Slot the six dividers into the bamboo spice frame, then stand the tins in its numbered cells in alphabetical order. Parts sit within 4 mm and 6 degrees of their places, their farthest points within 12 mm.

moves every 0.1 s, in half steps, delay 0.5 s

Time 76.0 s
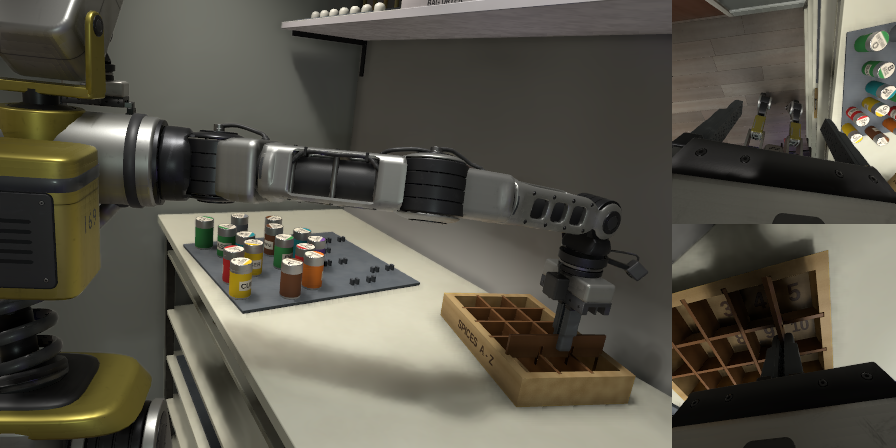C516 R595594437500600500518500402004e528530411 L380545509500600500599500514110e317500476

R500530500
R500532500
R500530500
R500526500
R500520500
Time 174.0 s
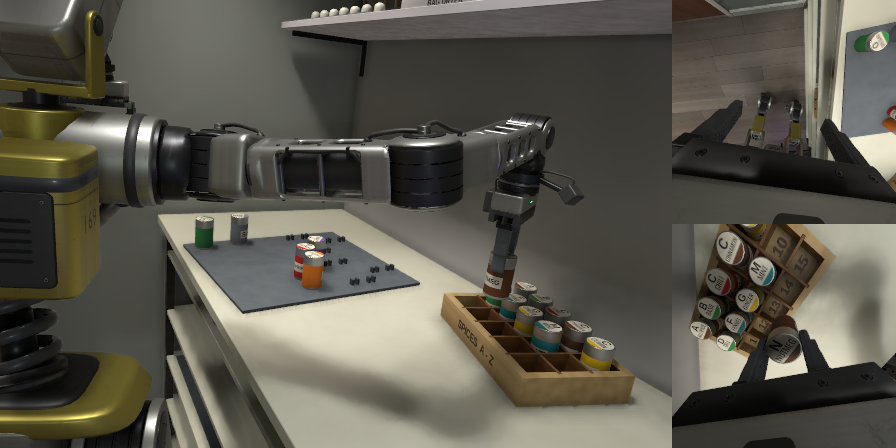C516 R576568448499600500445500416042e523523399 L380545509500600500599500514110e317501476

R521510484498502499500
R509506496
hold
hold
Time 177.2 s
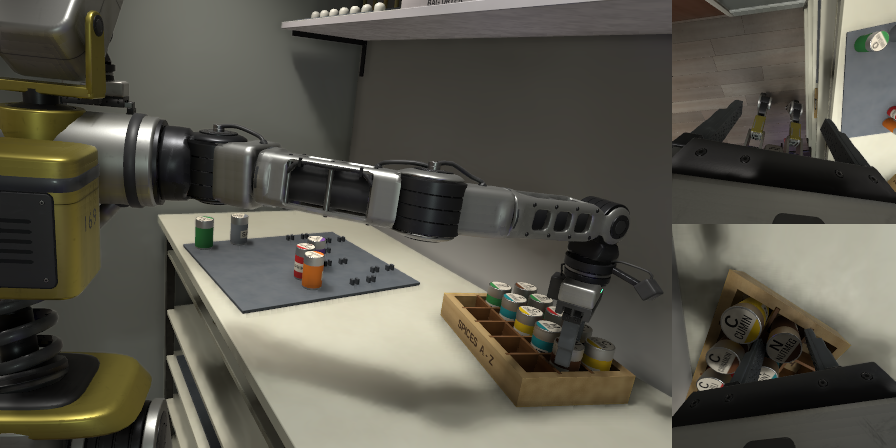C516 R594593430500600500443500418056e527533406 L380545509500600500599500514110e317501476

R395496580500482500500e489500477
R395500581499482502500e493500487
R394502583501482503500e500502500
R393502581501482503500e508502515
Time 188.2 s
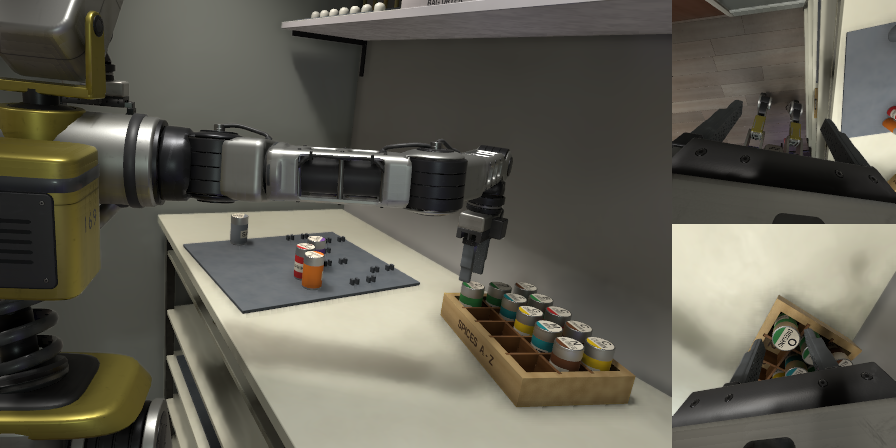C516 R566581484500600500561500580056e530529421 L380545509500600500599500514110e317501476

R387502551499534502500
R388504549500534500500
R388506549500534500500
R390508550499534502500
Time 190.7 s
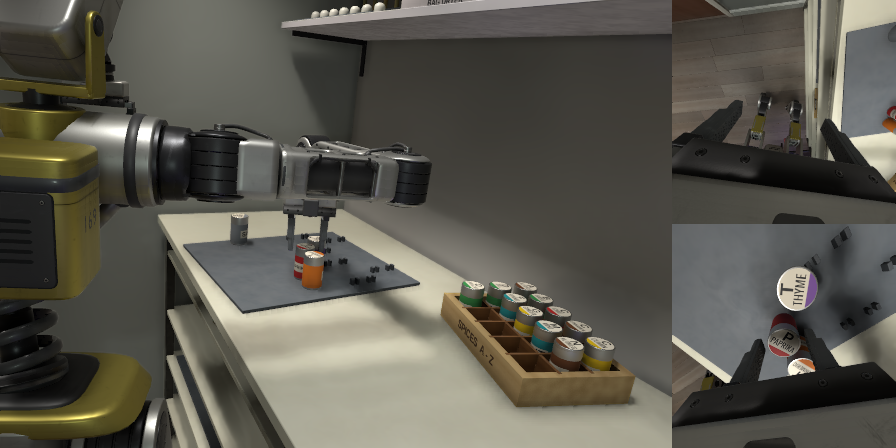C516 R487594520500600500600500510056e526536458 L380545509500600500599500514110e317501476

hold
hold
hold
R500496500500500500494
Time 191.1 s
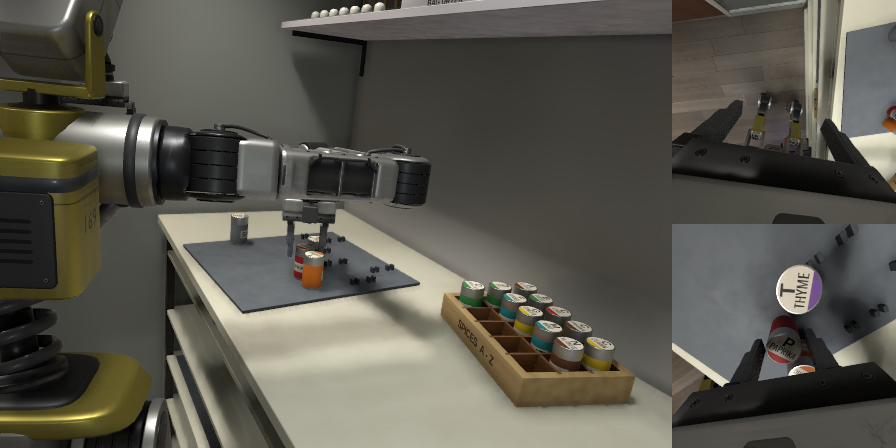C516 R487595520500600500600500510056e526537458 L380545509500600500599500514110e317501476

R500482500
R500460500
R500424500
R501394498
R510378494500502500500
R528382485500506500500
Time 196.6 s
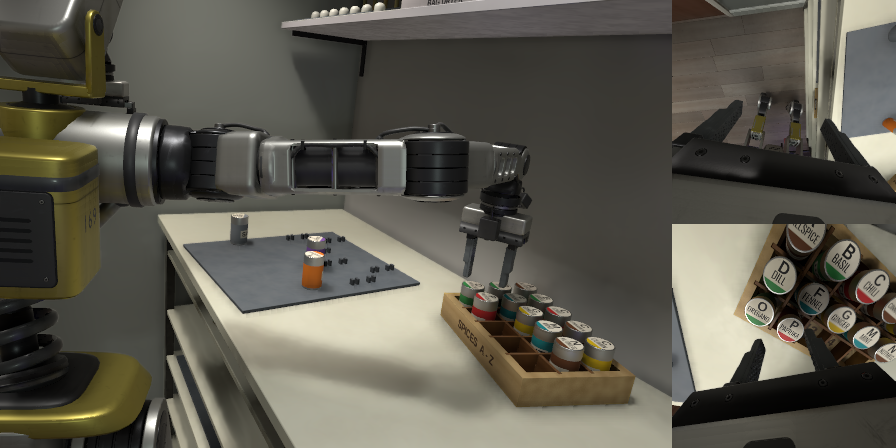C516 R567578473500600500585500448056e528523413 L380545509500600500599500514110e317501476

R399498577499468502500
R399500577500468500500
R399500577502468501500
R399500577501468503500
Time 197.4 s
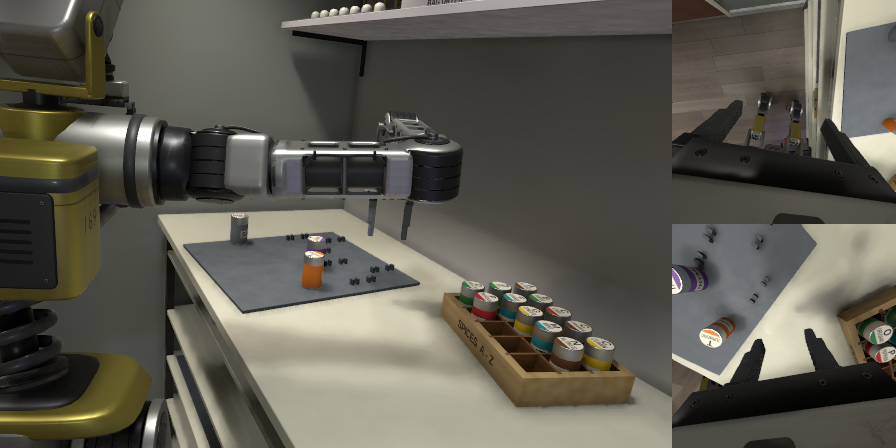C516 R525575505501600500600499491056e531527431 L380545509500600500599500514110e317501476

R399500577502468501500
R399502577502468501500
R399502577500468500500
R397504576500468500500
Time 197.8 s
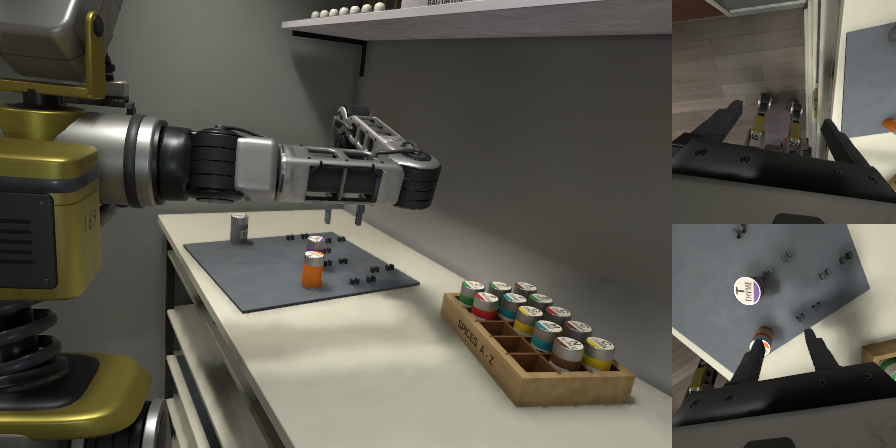C516 R500575524500600499598500519056e526536458 L380545509500600500599500514110e317501476

R397510576502468501500
R400514575502468501500
R404520575502468501500
R409524571502470501500
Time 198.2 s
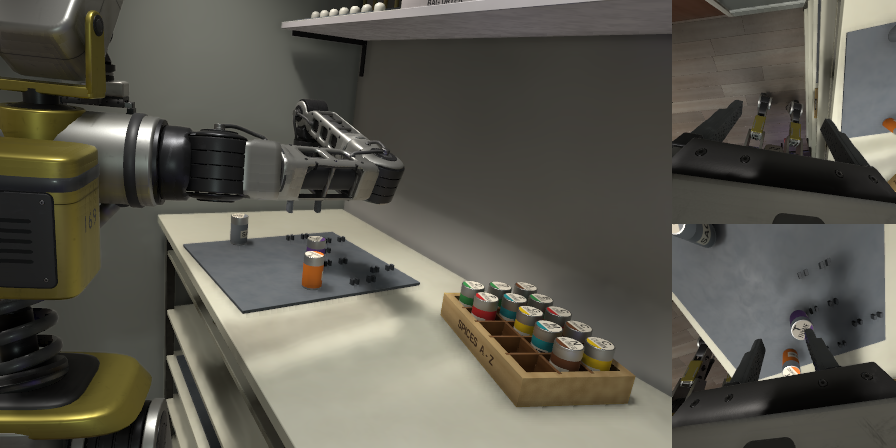C516 R478575541500600499591500542056e512539480 L380545509500600500599500514110e317501476

R427530557503476499500
R445532542503482499500
R469530527502490501500
R487524513502496501500
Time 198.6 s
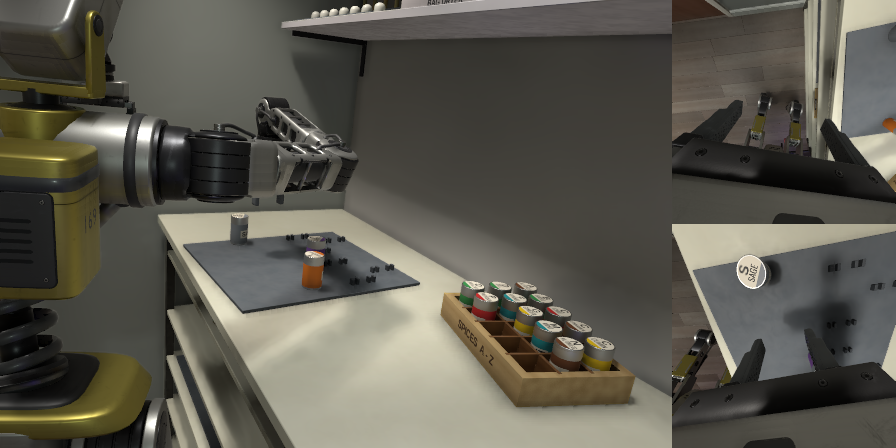C516 R458577555500600499580501561056e497540493 L380545509500600500599500514110e317501476

R497514505
hold
hold
R498522499
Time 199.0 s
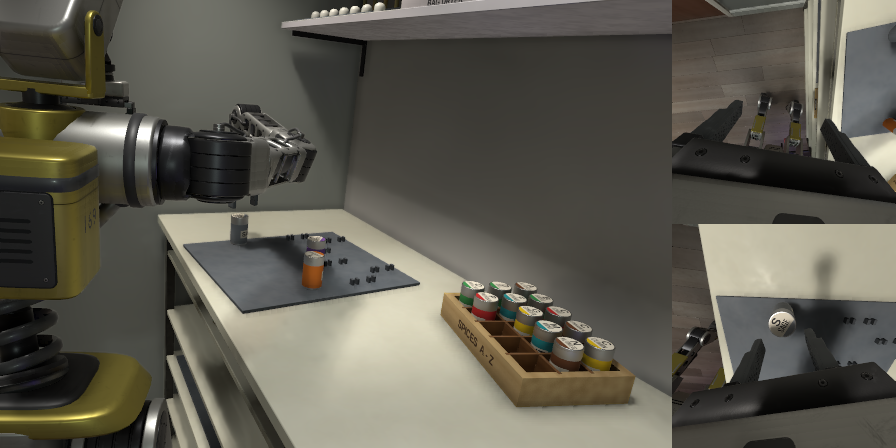C516 R443584567500600500568500573056e475539503 L380545509500600500599500514110e317501476

R496542498
R497546501500498500500
R499534502
R500518500
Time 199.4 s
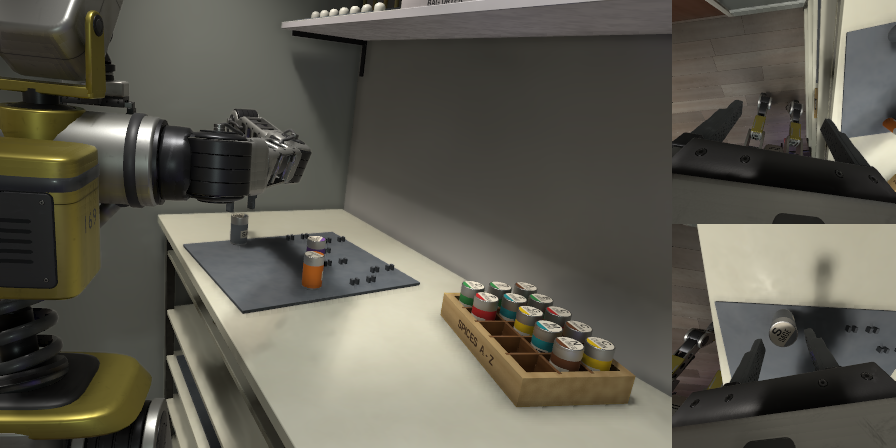C516 R442586568500600500568500574056e474540503 L380545509500600500599500514110e317501476

hold
hold
R500500500500500500482
hold
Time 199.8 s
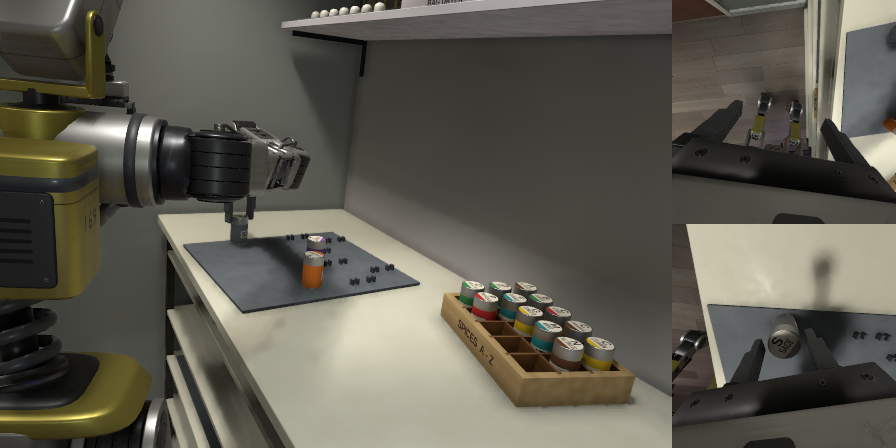C516 R442594568500600500567500574056e474544503 L380545509500600500599500514110e317501476

hold
hold
R500498500500500500494
R500482500
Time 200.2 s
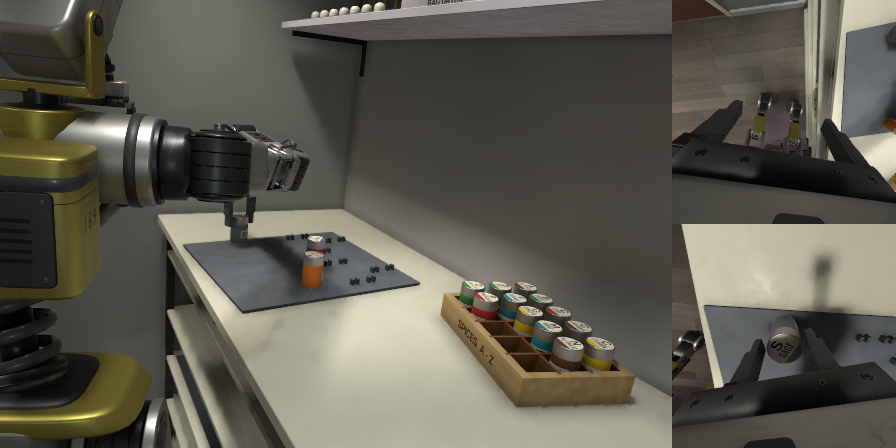C516 R442595568500600500567500574042e474544503 L380545509500600500599500514110e317501476

R500460500
R504424497500504500500
R513402488500510500500
R546418462500528500500
R580450435500550500500
R599472418497562501500e623494443
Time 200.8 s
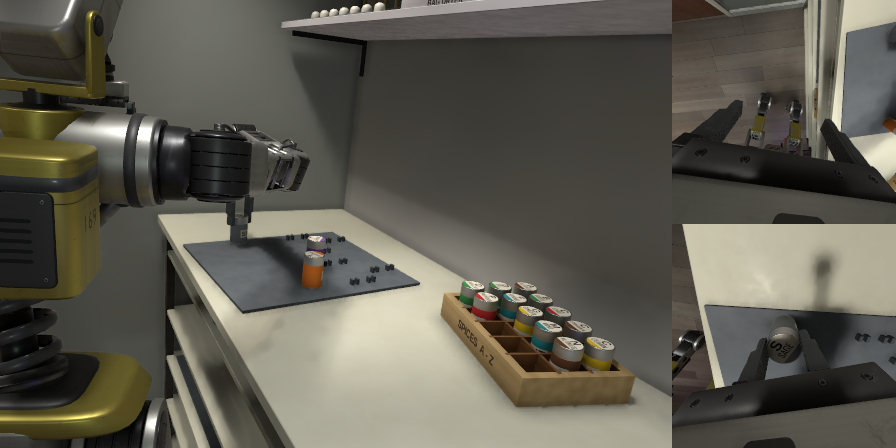C516 R442594568500600500567500574042e474543503 L380545509500600500599500514110e317501476

R602484412497564501500
R603490410497566501500
R603494410497568501500
R605498411498568499500
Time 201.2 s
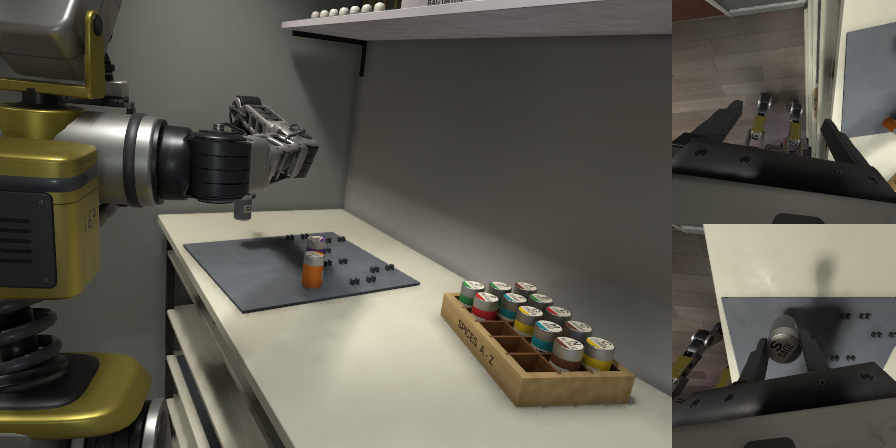C516 R449575562500600501578499563042e487537499 L380545509500600500599500514110e317501476

R605502411498568499500
R604502413499568502500
R604502413499566502500
R603500410498566499500
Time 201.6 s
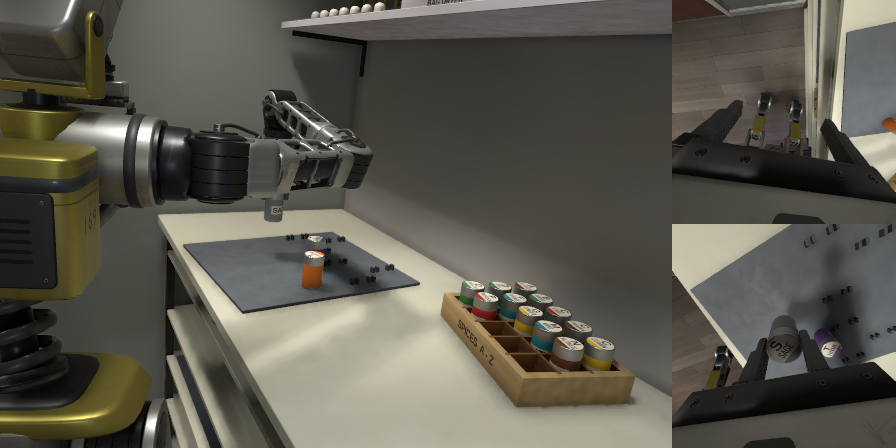C516 R471571543500600501598500519042e511537482 L380545509500600500599500514110e317501476

R602500412498566499500
R601500414500566500500
R604500413498566499500
R604500413498566499500
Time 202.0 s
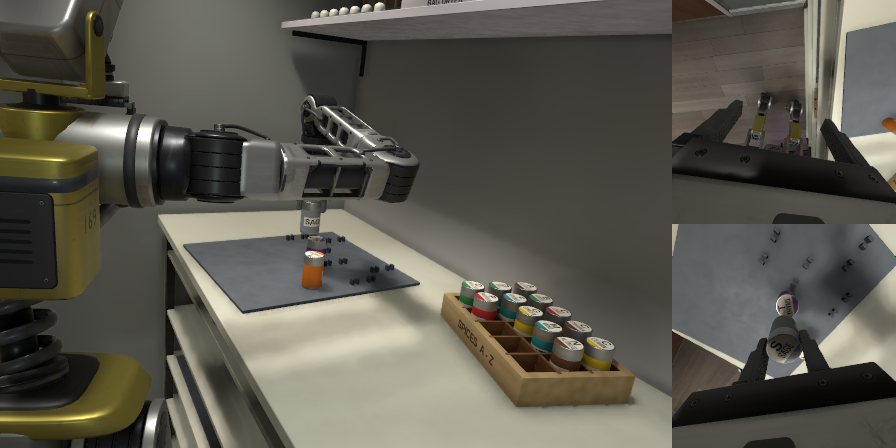C516 R494571524500600501595501468042e526535458 L380545509500600500599500514110e317501476

R601500414500566500500
R601498414500566500500e487484418
R603498415500566500500e485490428
R603500415498566499500e484492438
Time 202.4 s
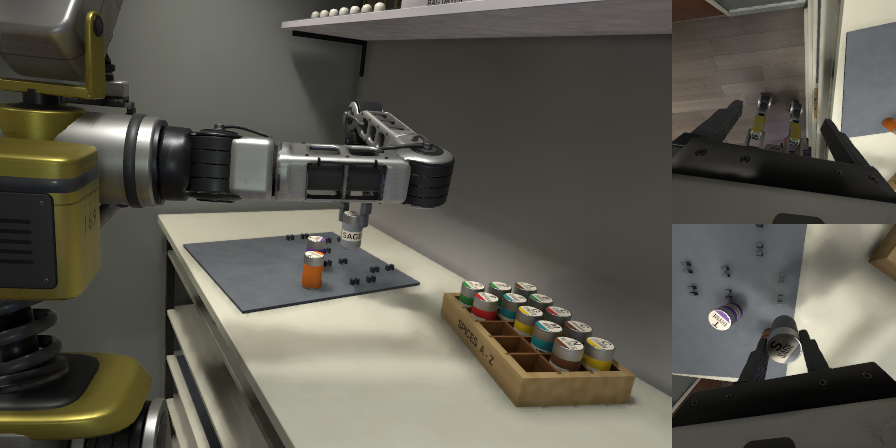C516 R516571505500600500568500426042e531528432 L380545509500600500599500514110e317501476

R602500412498566499500
R601500414498564499500
R597500419498562499500
R584500430501552498500
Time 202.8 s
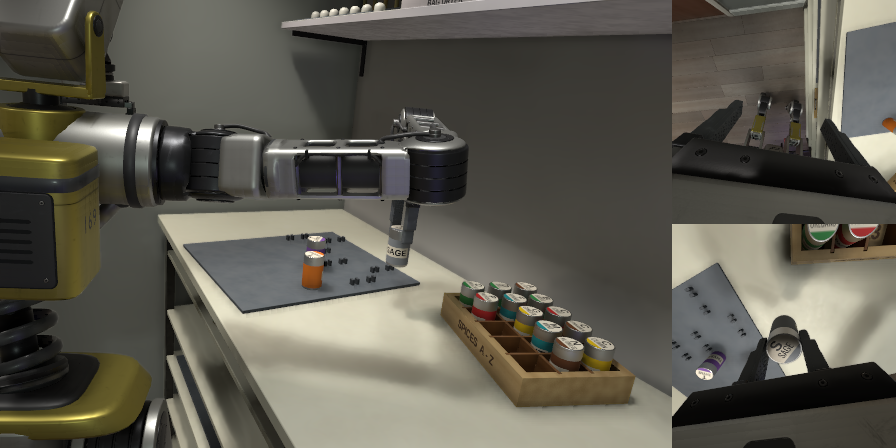C516 R539571486499600500523500403042e528524413 L380545509500600500599500514110e317501476

R568500445501542498500
R546498462498530499500
R527498478498518499500e501504503
R513500491
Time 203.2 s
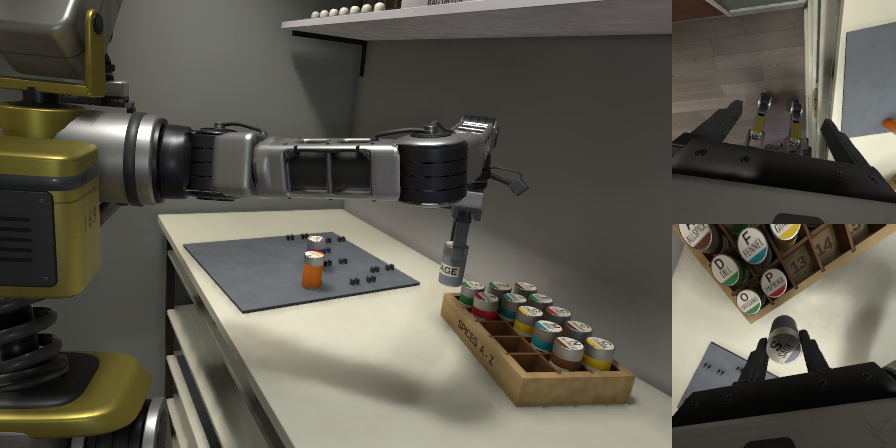C516 R561571467499600500473500404042e525522404 L380545509500600500599500514110e317500476

R504500497500502500500
hold
hold
R500518500
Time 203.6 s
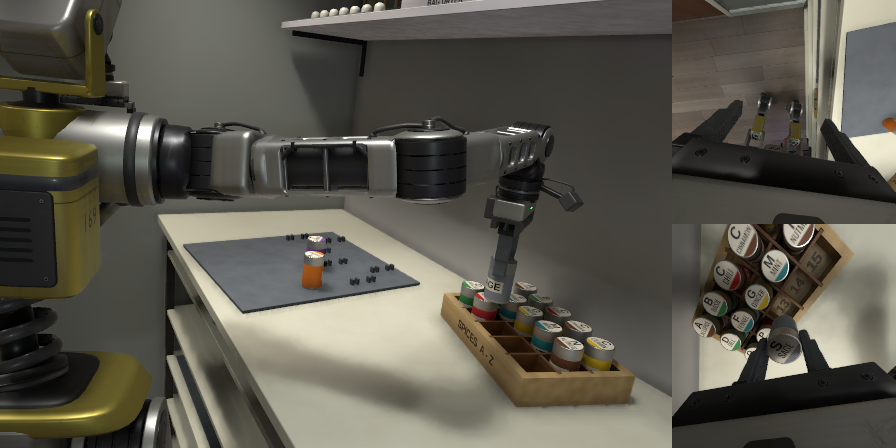C516 R574571456499600500448500415042e525521404 L380545509500600500599500514110e317500476

R503538499500502500500
R500554500
R499564502
R500562500
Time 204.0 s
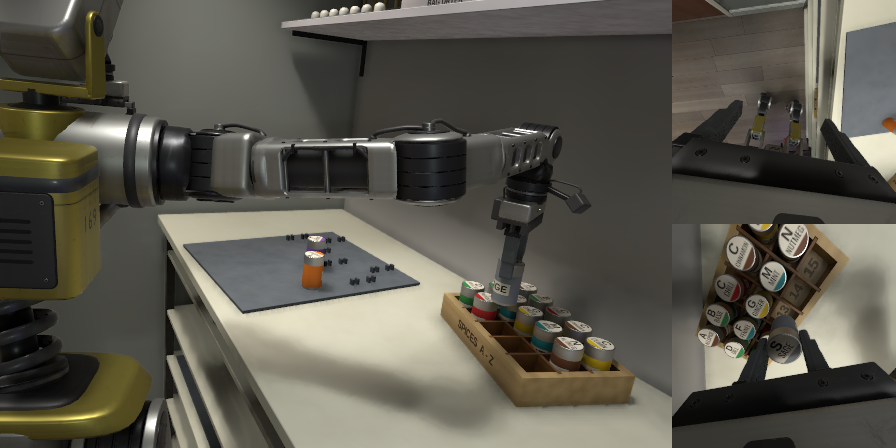C516 R575571455500600500445500417042e525522404 L380545509500600500599500514110e317501476

R500552500e501520498
R500542500
R500532500
R500520500
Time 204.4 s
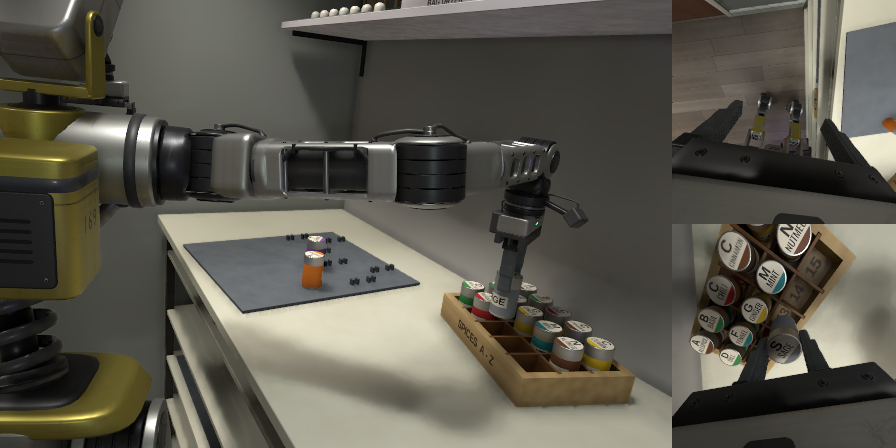C516 R576581455500600500444500417042e525524403 L380545509500600500599500514110e317501476

R500512500
hold
hold
R500502500500500500514
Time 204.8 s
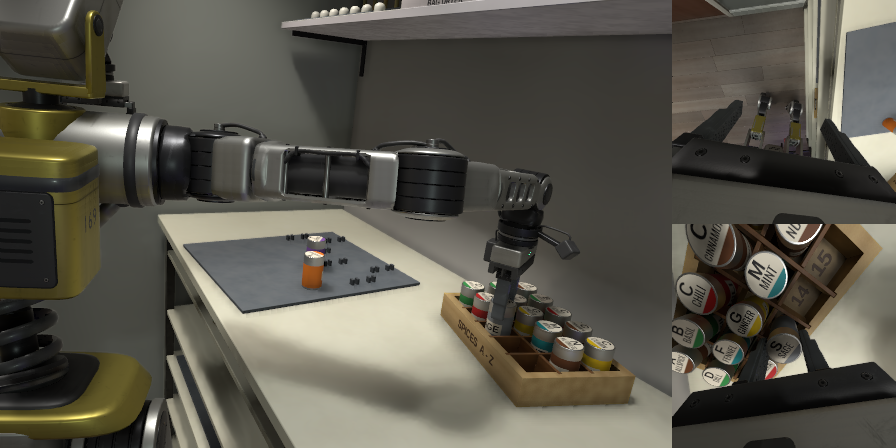C516 R576592455500600500444500417042e526527404 L380545509500600500599500514110e317501476

hold
hold
hold
hold
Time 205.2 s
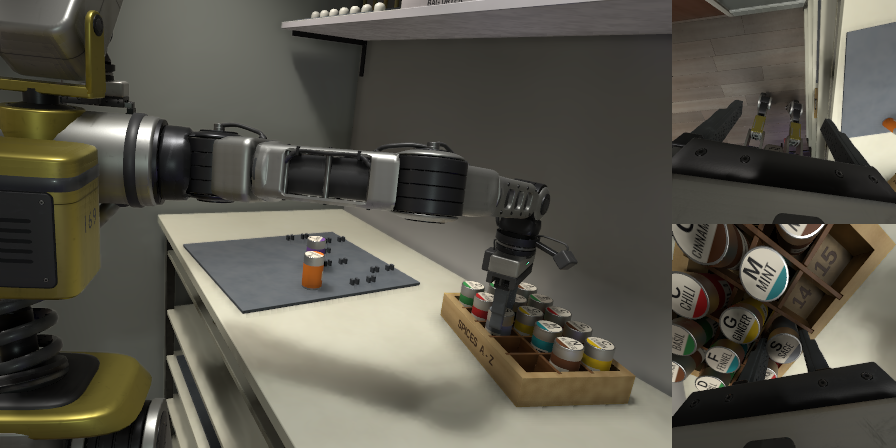C516 R576594455500600500444500417042e526528404 L380545509500600500599500514110e317501476

hold
R500484500
R498464499
R497434501500498500500
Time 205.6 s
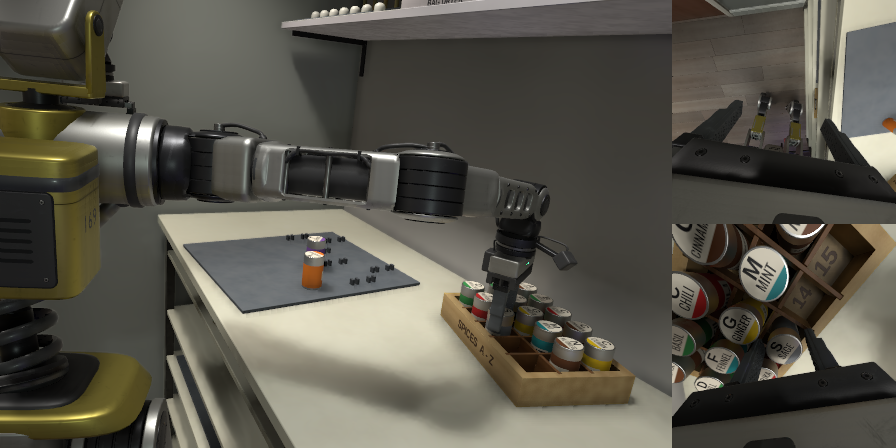C516 R576594455500600500444500417056e526528404 L380545509500600500599500514110e317501476

R490412511500490500500e496484496
R461426538500464500500
R431454566500436500500
R417480581500420500500
R412494586500416500500
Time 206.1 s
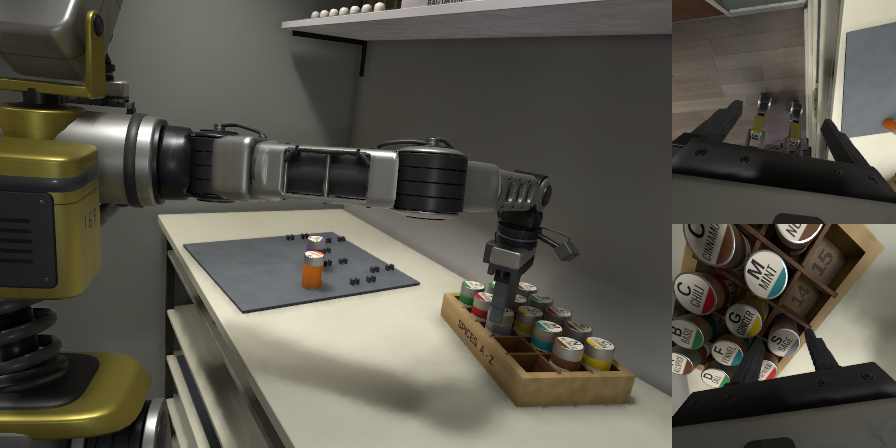C516 R575586455500600500444500417056e525525403 L380545509500600500599500514110e317501476

R410500587500416500500e514512538
R410500587499416502500e516516548
R412500588499416502500e516516557
R412500586500416500500
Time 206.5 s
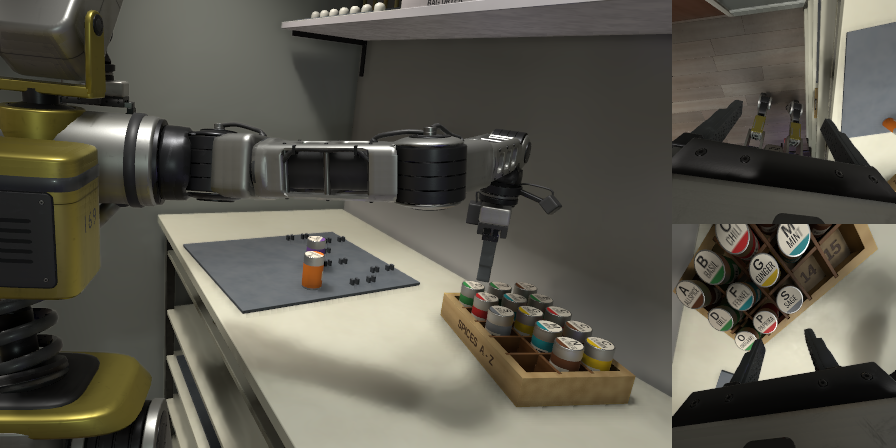C516 R563575468500600500483500401056e526523405 L380545509500600500599500514110e317501476

R411500585502414501500
R411502585501416503500
R412504588500416500500
R412506588500416500500
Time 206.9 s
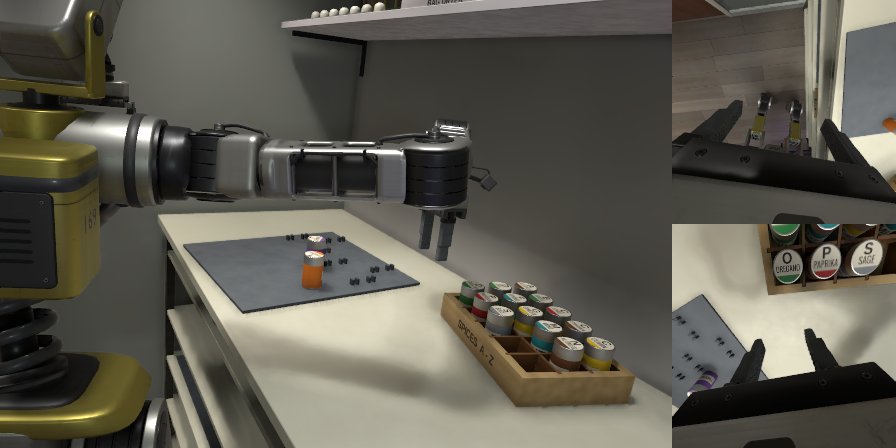C516 R543575487500600499546499411056e529526416 L380545509500600500599500514110e317501476

R411508585500416500500
R413512584502418501500
R417520581501420503500
R421526577500426500500
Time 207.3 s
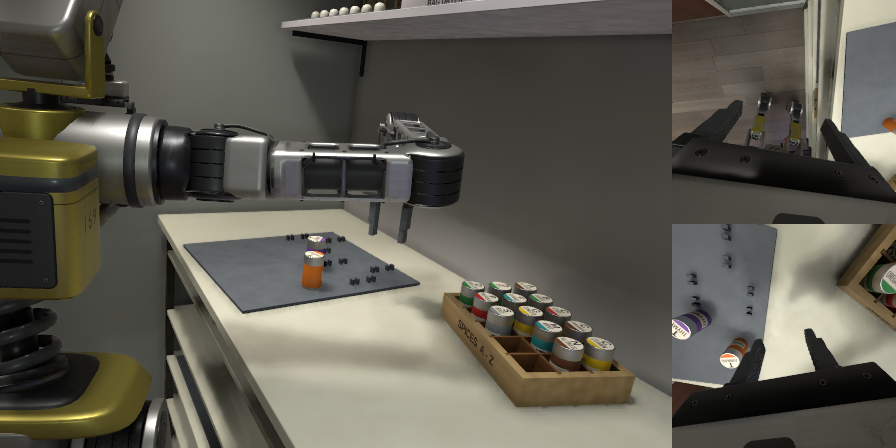C516 R526575503500600500587500450056e531528429 L380545509500600500599500514110e317501476

R436530562500438500500e469512572
R453532546502454501500e475506550
R473526527502474501500e485508526
R489522513500488500500
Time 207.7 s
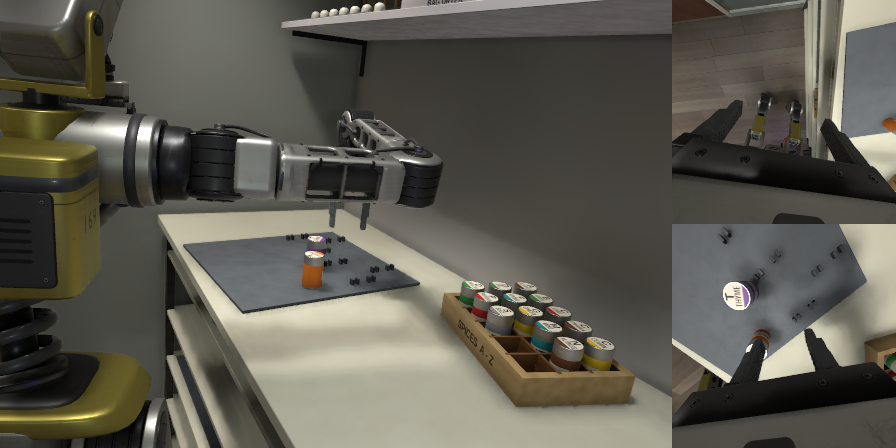C516 R504578524500600500598500519056e526535457 L380545509500600500599500514110e317501476

R497512505
hold
hold
R501500498
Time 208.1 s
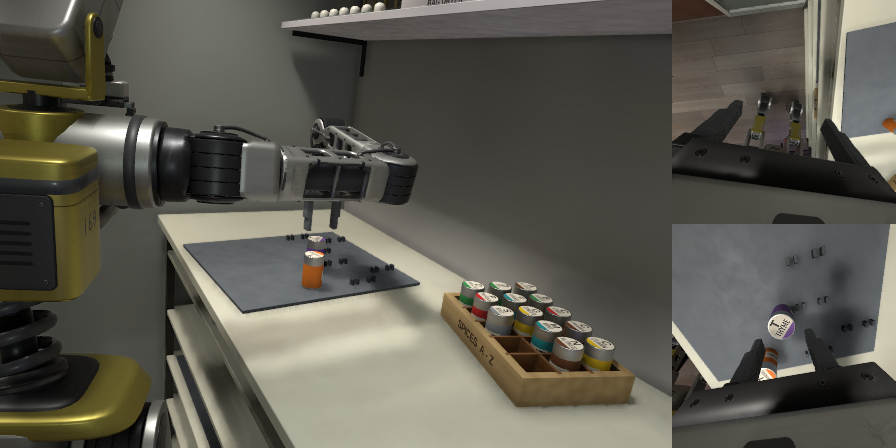C516 R493584535500600499585500553056e521538469 L380545509500600500599500514110e317501476

R501504498
R498522499
R498540499
R498542499
R500534500502500501500
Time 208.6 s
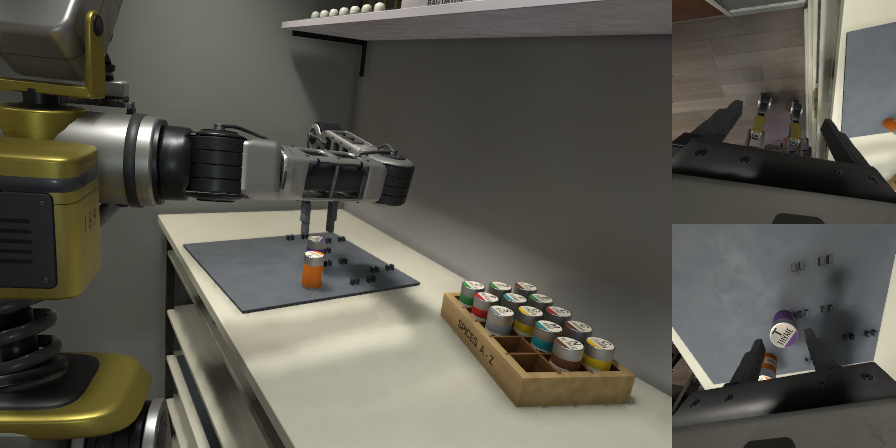C516 R492586535500600499584500554056e520539469 L380545509500600500599500514110e317501476

R500518500
hold
R500500500
hold
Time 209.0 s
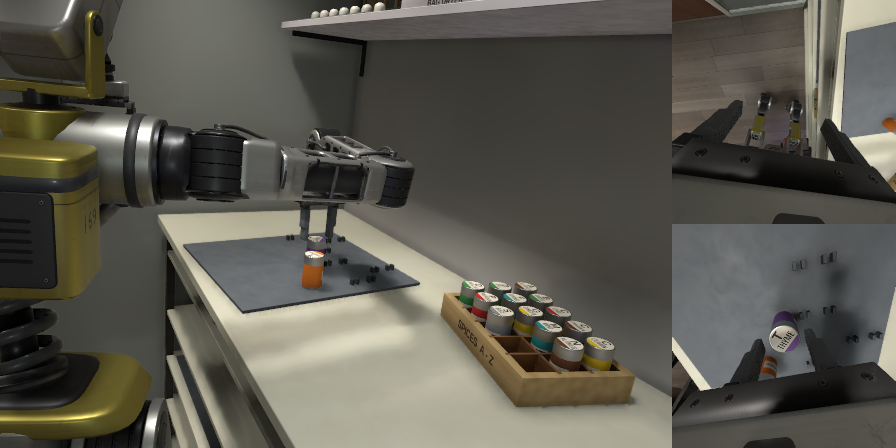C516 R492592535500600499584500554056e520540469 L380545509500600500599500514110e317501476

R500500500500500500482
hold
hold
hold
R500496500500500500494
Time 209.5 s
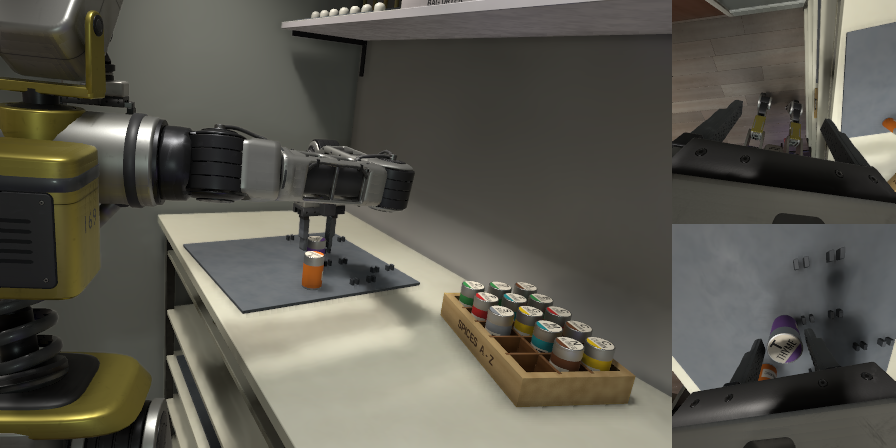C516 R492595535500600500584500554056e520541468 L380545509500600500599500514110e317501476

R500482500
R500462500
R504428497500502500500
R510404489500510500500
R539418457500536500500
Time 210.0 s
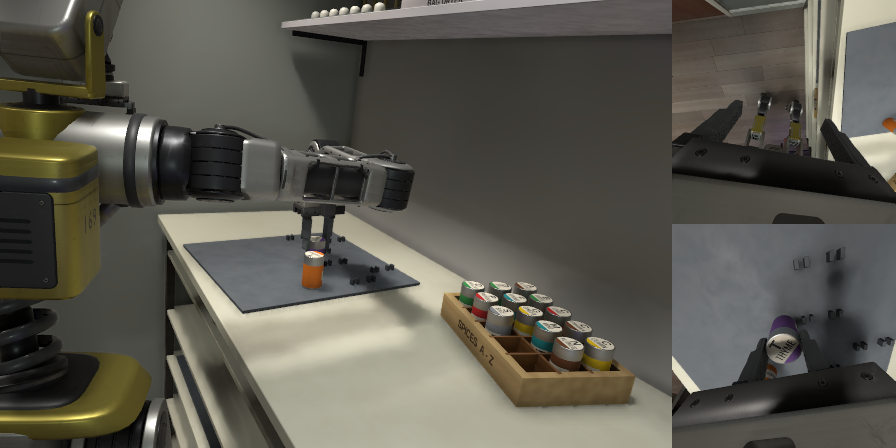C516 R492595535500600500584500554042e520541468 L380545509500600500599500514110e317501476

R570448423498562499500
R585470406500578500500
R588482403500582500500
R588490403497582501500
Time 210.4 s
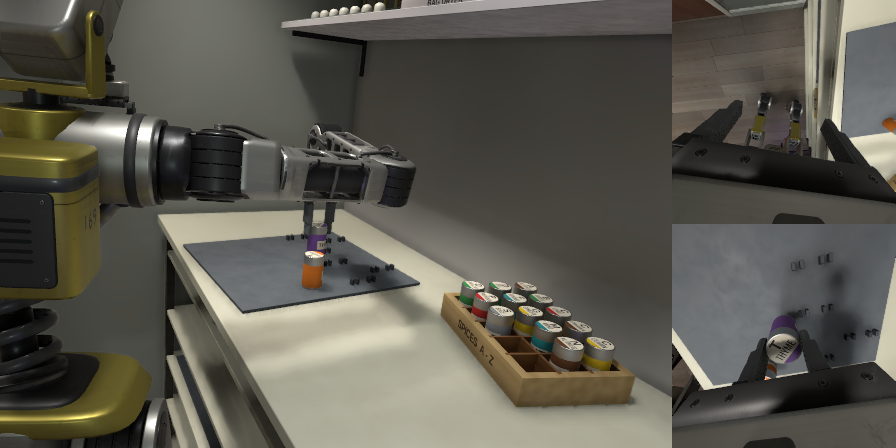C516 R493583535499600500585500553042e521539468 L380545509500600500599500514110e317501476

R588492403497582501500
R588496403500582500500e504482390
R587498402500580500500e495486394
R588500403500580500500
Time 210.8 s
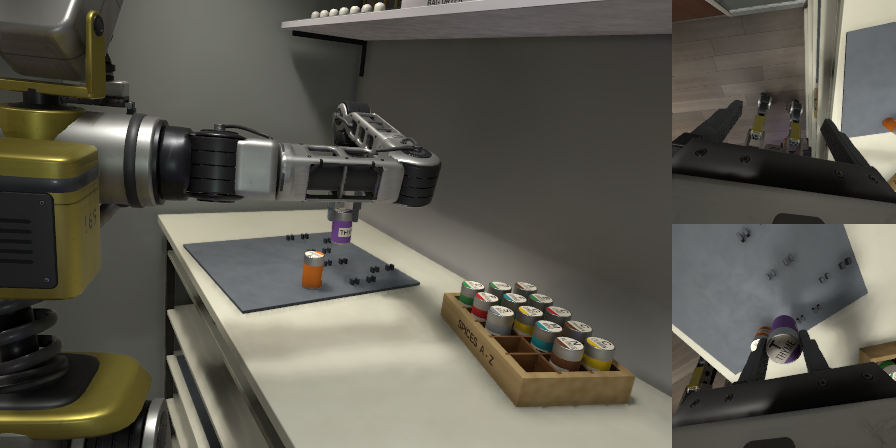C516 R510572515500600501600500499042e529532446 L380545509500600500599500514110e317501476

R588500403498582499500
R588500403498582499500
R588500403500582500500
R588500403500582500500e476494441
